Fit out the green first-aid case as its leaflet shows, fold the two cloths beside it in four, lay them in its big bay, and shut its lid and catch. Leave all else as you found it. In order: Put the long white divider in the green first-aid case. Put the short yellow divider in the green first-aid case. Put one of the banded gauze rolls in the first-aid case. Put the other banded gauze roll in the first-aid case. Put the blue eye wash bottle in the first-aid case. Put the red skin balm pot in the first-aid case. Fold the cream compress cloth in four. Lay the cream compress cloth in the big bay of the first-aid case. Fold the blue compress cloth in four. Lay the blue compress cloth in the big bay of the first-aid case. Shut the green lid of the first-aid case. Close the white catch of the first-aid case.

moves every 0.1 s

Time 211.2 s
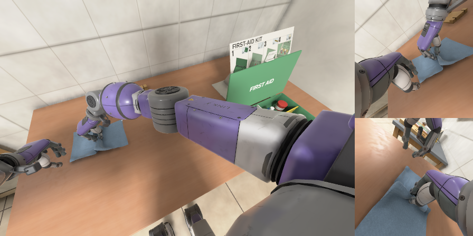C555 R412636316500600500406500465000t515537625i525549625m506550626r490540561e497564300 L396619288500600500535500406022t515472624i524435625m506435626r490460566e385553194 E475555

hold
R500499500r500501497
R500491499
R500482499500499500500r500501498
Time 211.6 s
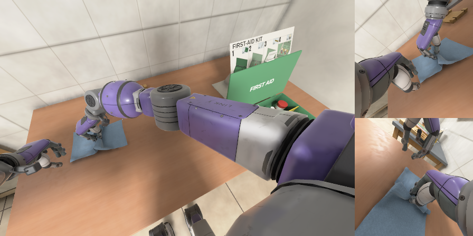C555 R412633316501600500406501465000t515538625i525549625m506550626r490541558e498564301 L396619287500600500535500406022t515472624i524435625m506435626r490460566e385553194 E475555

R500477499r500501498
R500475499
R500471499r499501499
R500464501r499502499
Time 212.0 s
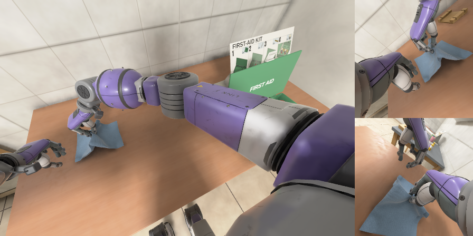C555 R412621316500600500407500464000t515538625i525549625m506550626r490542556e502559307 L396619287500600500535500406022t515472624i524435625m506435626r490460566e385553194 E475555

R500459500e507478515
R501456498r500501500
R505457496
R514463490500495500500
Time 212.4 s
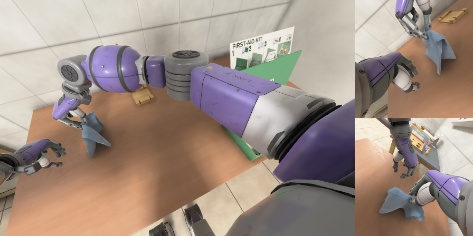C555 R414603315500600500407500464000t515538625i525549625m506550626r489543556e506550313 L396619287500600500535500406022t515472624i524435625m506435626r490460566e385553194 E475555

R528473481500486500500
R539485472499479500500e531497516
R544494468499477500500e532501514
R547498466499476499500e532505511
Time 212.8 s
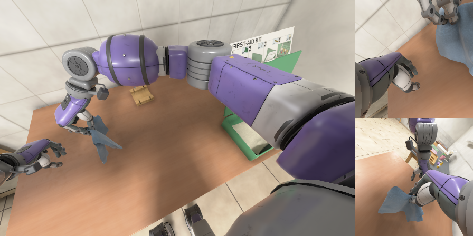C555 R430597303500600501421500439000t515538625i525549625m506550626r490543556e519548320 L396619288500600500535500406022t515472624i524435625m506435626r490460566e385553194 E475555

R546500467499477499500e529506508
R543499469499479500500e525504507
R534500475499483499500
R524501483499488499500
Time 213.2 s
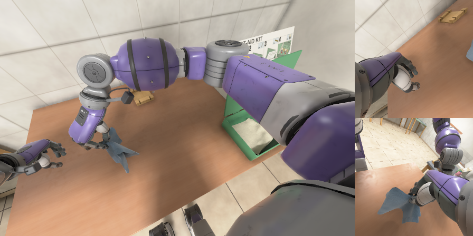C555 R446597291500600501441500419000t515538625i525549625m506550626r490543556e530549323 L396619287500600500535500406022t515472624i524435625m506435626r490460566e385553194 E475555

R511500492
hold
hold
hold
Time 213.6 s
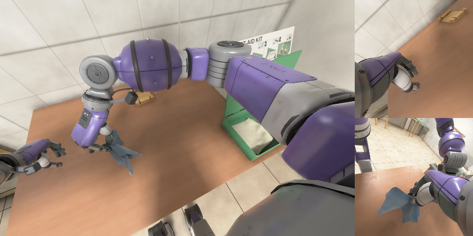C555 R448597290500600500443500418000t515538625i525549625m506550626r490543556e531550323 L396619287500600500535500406022t515472624i524435625m506435626r490460566e385552194 E475555

R500500499
hold
B499499499
B499496495
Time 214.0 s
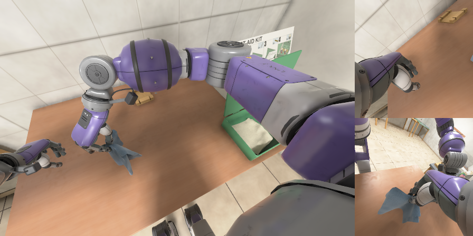C555 R448597290500600500443500418000t515538625i525549625m506550626r490543556e531550323 L396619287500600500535500406022t515472624i524435625m506435626r490460566e385552193 E475555

B498492489
B496487482
B495481476
B494477470
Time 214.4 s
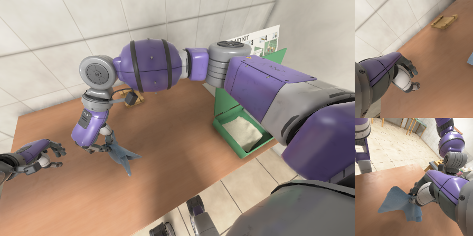C555 R448597290500600500443500418000t515538625i525549625m506550626r490543556e529550323 L396619288500600500535500406022t515472624i524435625m506435626r490460566e384552192 E475555

B493473465
B491470461
B490467456
B490466454
